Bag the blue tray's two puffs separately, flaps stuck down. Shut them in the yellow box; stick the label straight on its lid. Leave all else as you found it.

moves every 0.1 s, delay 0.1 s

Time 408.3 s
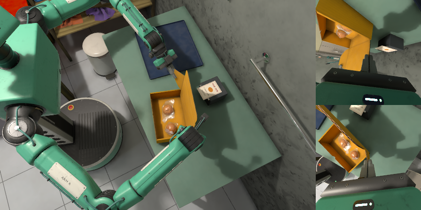C569 R537743307516594531589500454001e456709233 L523757383555559441573500569001e433713487

R494499505500519500500 L495499492500481500500
R495499505500519500500 L495499492500481500500
R495499506501519500500 L496500492500482500500
R494499506501519500500 L496499492500482499500
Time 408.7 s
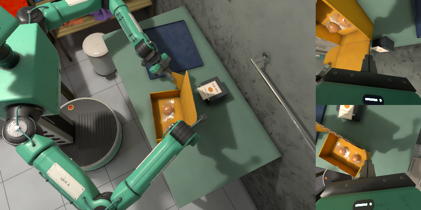C569 R535743309524594525572500431001e455708232 L520757381570559459550500586001e434722483

R494499506500518500500 L496500491500481499500
R495499507500518499500 L497500491500481499500
R495499507501519499500 L498500491500482499500
R495500507501519499500 L497500491500482499500e515509470
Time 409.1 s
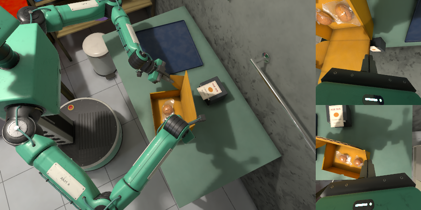C569 R533743311531594517550500414001e455708233 L519757377579558480524500597001e438730474

R495499507501519499500 L497500491500482499500e516506468
R495499508501519499500 L498500491500482498500
R495499508501518498500 L499500491500482498500
R494500508501518498500 L498501492500482497500
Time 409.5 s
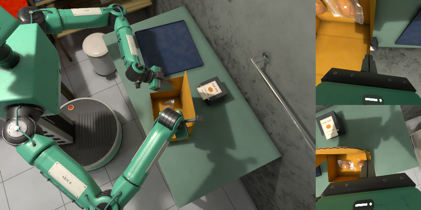C569 R531743313536593509524500403001e457709235 L518757374582557503497500600001e444733461

R492501507502515496500 L496502492500485495500
R489503505502511492500 L494504493500489492500
R484506502502505487500 L491506496501495487500e499509490
R480509500503500484500 L489509497502500483500e496509499
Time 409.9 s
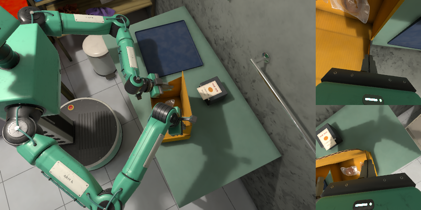C569 R528744315546589501500502400001e456711234 L517759371584548523473502596002e447739448

R479511499502497482500 L488510499504503482500e494510504
R480512498501497482500 L489511499504504482500e493510504
R483511499501496485500 L491510500504504485500e494508503
R486509500501496488500 L493507500503503488500e496506502
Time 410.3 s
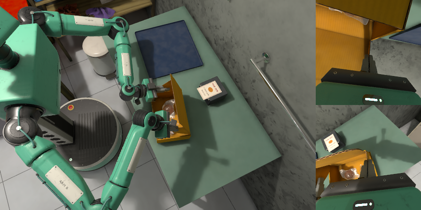C569 R521748313565576504502504400001e448715226 L513762370594527523475504597002e445742450

R492505501500497493500 L495504500502502493500
hold
hold
hold
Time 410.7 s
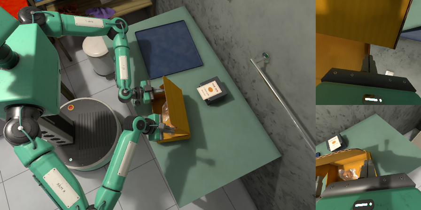C569 R517751313573568507506505400001e444717223 L511765371596516521478504597002e444744450

R498499502500500500523 L499499499
hold
hold
hold
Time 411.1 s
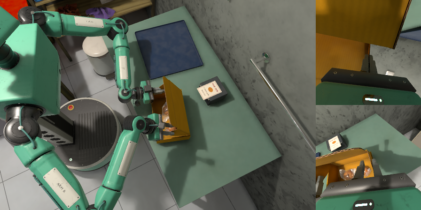C569 R517751313573568507506505400024e444717223 L511765370597516521478504598001e444744450

hold
R498497501
R493492500
R487486498
R481480497499499500500
R479475496499497500506
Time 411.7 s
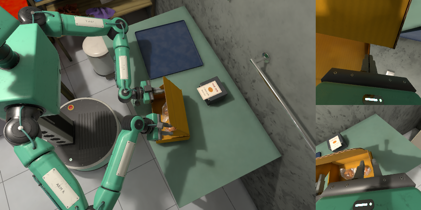C569 R514747312573568507506505400024e442715221 L511765370597516520479504598001e444744450

R484472497499492501500
R492472498498487502506
R498471499497483502500
R500471499497482502506
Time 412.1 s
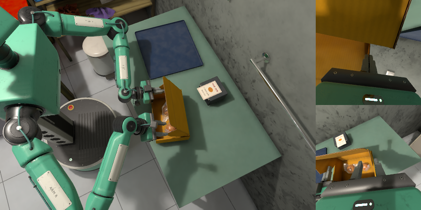C569 R508736311570570516519502402036e437709216 L511765370597516520479504598001e444744450

R500470500497482502500e491483491
R500471500497482502507
R501473503496481502500
R503477505496481502507
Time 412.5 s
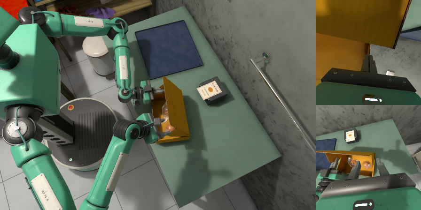C569 R509725311563572528542499409049e434704213 L511765370597516520479504598001e444744450

R506480510497482502500
R509484514497482502508
R511488518497481502500
R513491522497481501509
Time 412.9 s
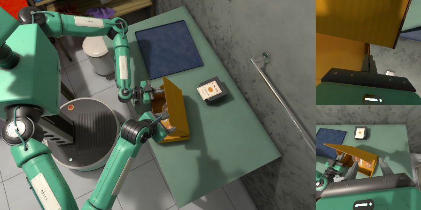C569 R512717314552576540564497424064e438701215 L511765370597516520479504598001e444744450

R515494524497482501500
R517496525497482502508
R517496525497482502500
R516496525497481502508
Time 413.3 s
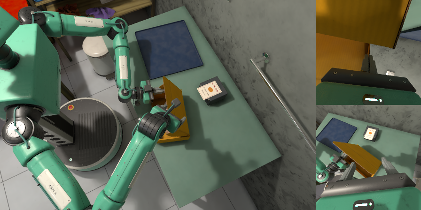C569 R518715323537579549583496444081e448701224 L511765370597516520479504598001e444744450

R516496525496481501500e527495531
R516496525496482501507
R515496525497483501500
R513498525497483502504
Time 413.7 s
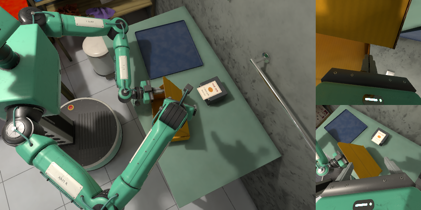C569 R526713333521582553595496469096e459699237 L511765370597516521479504598001e444744450

R508503528497483502500
R503509532497483501500
R498515536497484501500
R494518537497486501500
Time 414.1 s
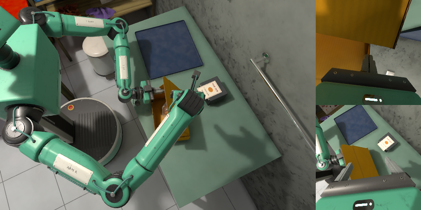C569 R530715345505585553600498494100e468699251 L511765370597516520479504598001e444744450

R492517533498488501500
R493513525499491501500
R496506513499495500500
R498501505
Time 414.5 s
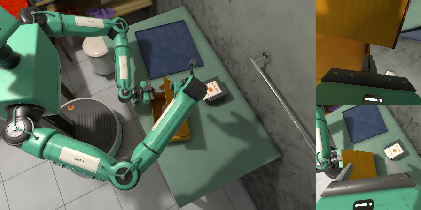C569 R528722358494586550599500512100e473701263 L511765370597516520479504598001e444744450

R499499500500500500500
hold
R498500500
R494503500500500501500
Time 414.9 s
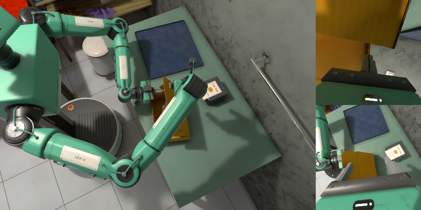C569 R528723359493586550599500514100e473701264 L511765370597516520479504598001e444744450

R488507498500500502500
R483510497499500504500
R481513496499500505497
R481516497499500506500
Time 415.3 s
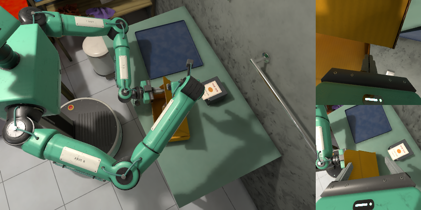C569 R524726359490586549599503514100e472703262 L511765370597516520479504598001e444744450

R483520497499500507494
R485522498499500508500
R488524498498500509487
R490525499498500509500
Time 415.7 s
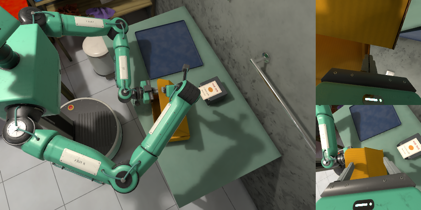C569 R517733357482585549598513513091e471708260 L511765370597515520479504598001e444744450

R492525500499500507477
R494523500500499499500
R499519501501500490493
R500514501501500487500
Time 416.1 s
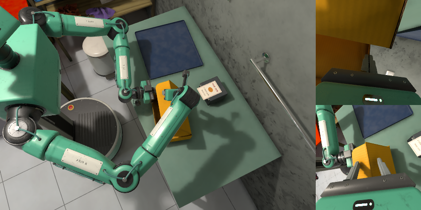C569 R514743357474584548597522513055e470713260 L512765370597515521478504598001e444744450

R502509501501500489500
R502504501501500493500
hold
hold
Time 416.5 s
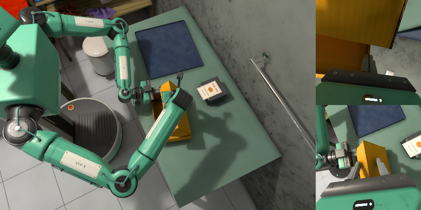C569 R515747357486586549599508514051e469714256 L511765370597515521478504598001e444744450

L499499500500500500527
hold
hold
L499499501
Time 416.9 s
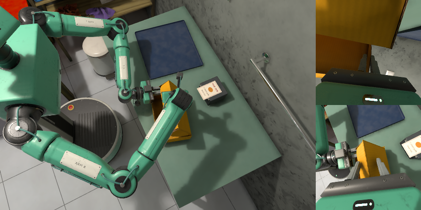C569 R515747357487586549599508514051e468715256 L511765370597515521478504598028e444744450

L498499501
L491498500
L481496498e498501501
L472495497500501500500e497501501
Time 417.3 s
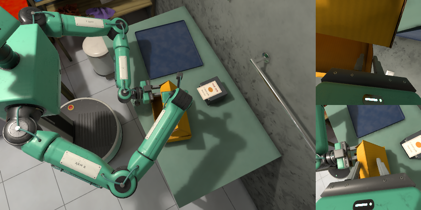C569 R515747357487586549599508514051e468715256 L510764370597515521478504598028e444744450

L468494499500502500500e496501505
L474495512501507502500e493494526
L484494525503514503500
L491494534503518504500
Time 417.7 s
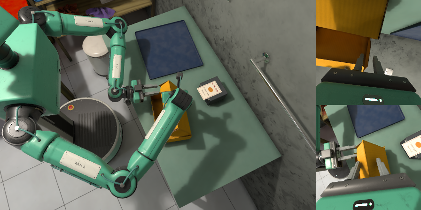C569 R515747357487586549599507514051e468714256 L499762371597516516483503599028e442744455

L494495533503519504497
L500498524504518504500e479468551
L507501516504518504495e483468539
L514505509503518504500e486472530
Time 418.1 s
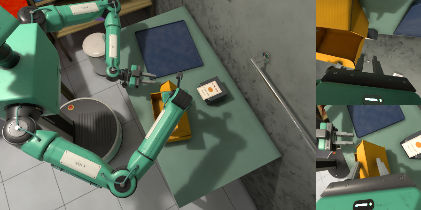C569 R515747357487586549599507514051e468714256 L496761383597522491510498600025e433732479

L518507505503518505497
L521508502503519504500
L522509500503520504496
L522510501504520505500
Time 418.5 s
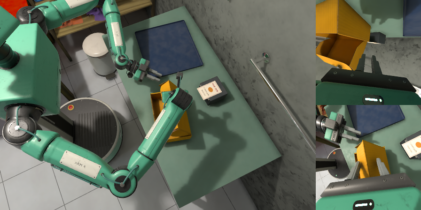C569 R515747357487586549599507514051e468714256 L504764386590528467536494593019e428722489

L521509501504519505497e504478502
L521508501503519504500e507480498
L521509500503520504497
L521509501504520504500
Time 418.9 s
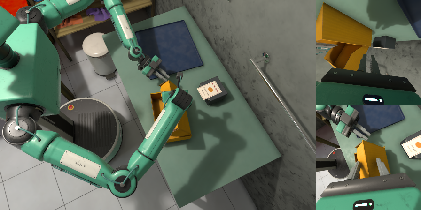C569 R515747357487586549599507514051e468714256 L514768386576536445561493579012e428714491

L520509501504519505500
L519509501504519505500
L519508502504519504497
L519509502503519504500
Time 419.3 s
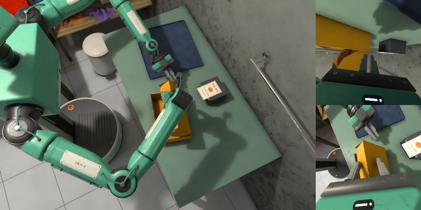C569 R515747357487586549599507514051e468714256 L523772386555543429581494559008e434708487

L518509499503518504500
L518510494503517504500
L518509488504517504500
L518510478504516504500
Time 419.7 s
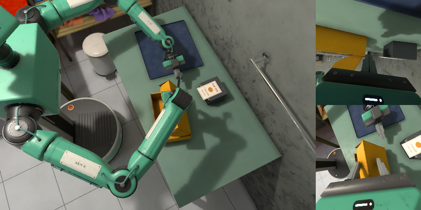C569 R515747357487586549599507514051e468714256 L531777386532549419594496535000e442708476

L516509468503514503500
L509507463501508502500
L503502465
L497499476500500500500
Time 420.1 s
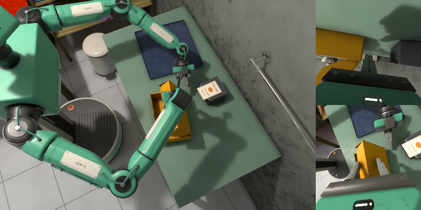C569 R515747357487586549599507514051e468714256 L538781372513553416599500516000e453713454

L494498487
hold
L497499499
hold
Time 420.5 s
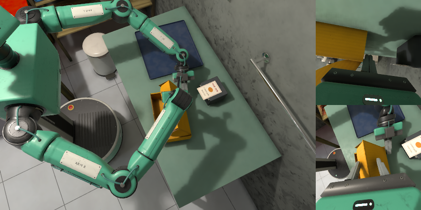C569 R515747357487586549599507514051e468714256 L537781367513553416599500516000e454712453

hold
R499500500500500498500
R495504500501500495500
R491508499501499490500
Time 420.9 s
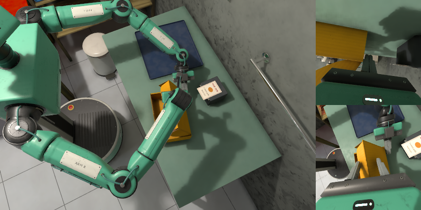C569 R514748357489586550599505514051e468715254 L537781367513553416599500516000e454712453

R488513498502499485500
R486515498502499482500
R485517498503499481500
R486518499503499480500
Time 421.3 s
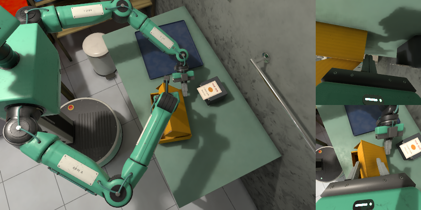C569 R510753356506585552598484515051e464717248 L537781367513553416599500516000e454712453

R487520499503500480500
R488520499503500481500
R489521499503500482500
R490521499502500485504
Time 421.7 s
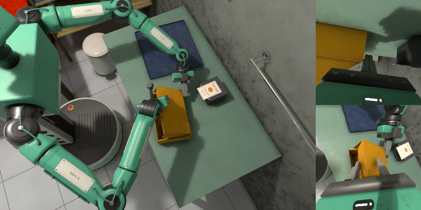C569 R504762356531577556588455514051e455724238 L537781367513553416599500516000e454713453

R490519499501500494500e493509495
R491515499499500505504
R492511499498500513500
R494507500497500517504
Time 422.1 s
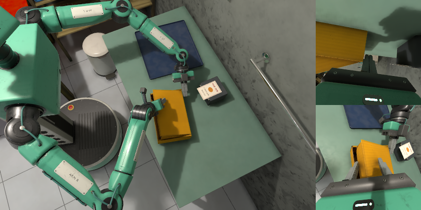C569 R501768355531577556588454514059e454726236 L537781367513553416599500516000e454713453

R496505500497500519500
R496504500497500519500
R497503500497500519503
R497503501496500519505
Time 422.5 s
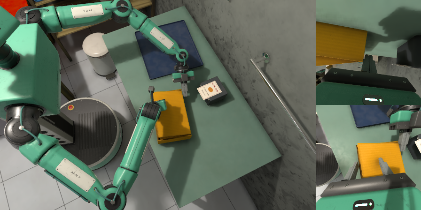C569 R499771355510584553597479515066e457725240 L537781367513553416599500516000e454713453

R498503501496500519500
R497502501497500518500
R498502500498500516500
R498501500498500513500
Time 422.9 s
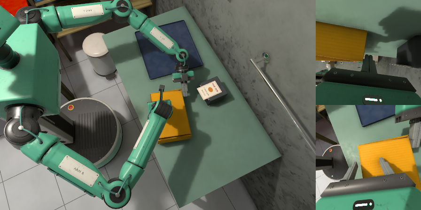C569 R499772355487586549599506516068e461725246 L537781367513553416599500516000e454713453

hold
hold
R499500501500500500500
hold
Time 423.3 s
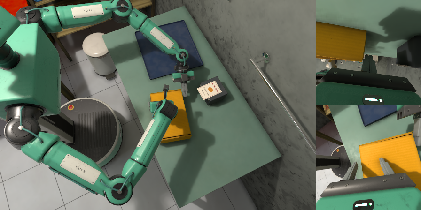C569 R499772355479585548598515516068e462725249 L537781367513553416599500516000e454712453

R499500501500500500503
hold
R499501500
R499502500
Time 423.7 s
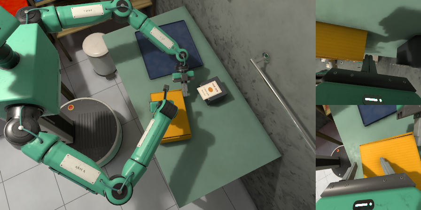C569 R499772355479585548598515516071e462725249 L537781367513553416599500516000e454712453

R499504500
R499505500
R499505500
R499505500
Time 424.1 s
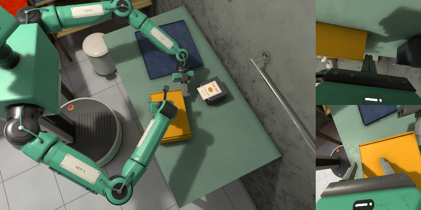C569 R499774355479585548598515516071e462726249 L537781367513553416599500516000e454713453

R499504500
R499499500
hold
hold
hold
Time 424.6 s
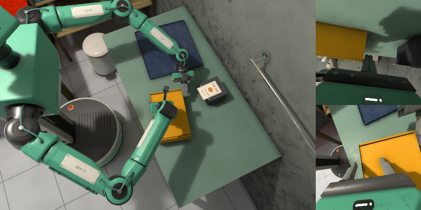C569 R499774355479585548598515516071e462726249 L537781367513553416599500516000e454713453

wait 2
R499486500 L498496513
R501473501500500500496 L498493528
R510468504501499496500 L496487541
R519473508502497491497 L491482545
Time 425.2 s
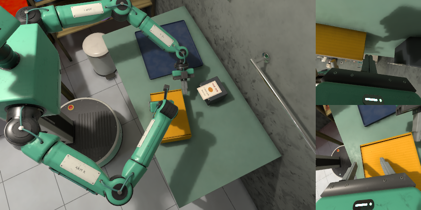C569 R499769355479585548598515516067e463724249 L537780372514553416599500516000e452712457

R529482509503496487500 L486474542501500500500
R534490511505496485495 L480469533502500501500
R538495511506495483500 L474470519506499501500
R540496511505495482496 L469476506510497502500
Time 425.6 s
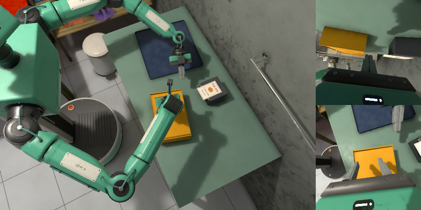C569 R512761359493585552598495522059e466721253 L530769390514555418599500517000e444699475

R541496511505495481500 L465481495514496503500
R541496511506495481496 L464485488516496504500
R540496512506495482500 L468488487515497503500
R540496512506496482496 L474491490512497502500
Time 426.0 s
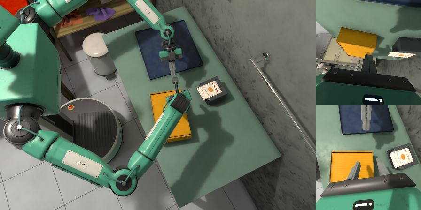C569 R528760363509581558592471527051e467722257 L518762389516569429598500522000e441680476

R539498512505496482500 L485495496
R537500511505496482495 L494497499502500501500
R534505511505495483500
R530511509505496484496
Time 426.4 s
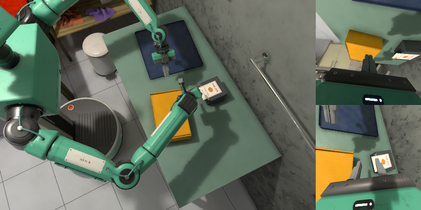C569 R545759368524572565579447530042e469725264 L511760386516576438597500525000e441668472

R522518506505496485500
R516520503504497488500
R507515501502499493500
hold
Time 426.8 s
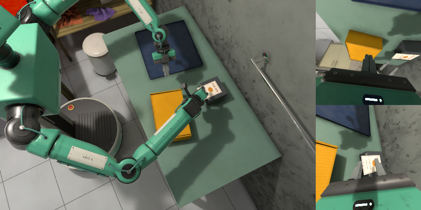C569 R555766371534562571565430530038e468732269 L511760386515577438597500524000e441668472

R499499500500500499500
hold
hold
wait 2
L499499499
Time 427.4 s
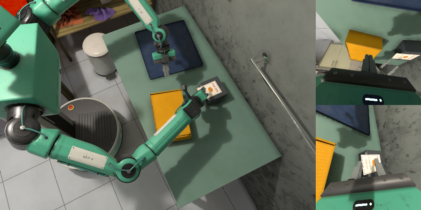C569 R556768371535561571563428530038e468734269 L511760386515576437597500524000e441668472

hold
L499499499
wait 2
R501504500
R503511500
R505516501
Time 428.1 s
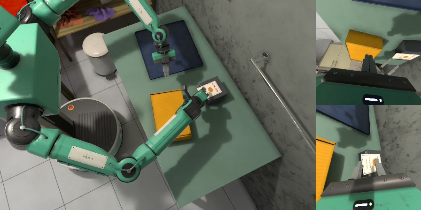C569 R557770371535561571563428530038e468735270 L511760386515576437597500524000e441668471

R506518502
R507515503
R508511504
R507506504
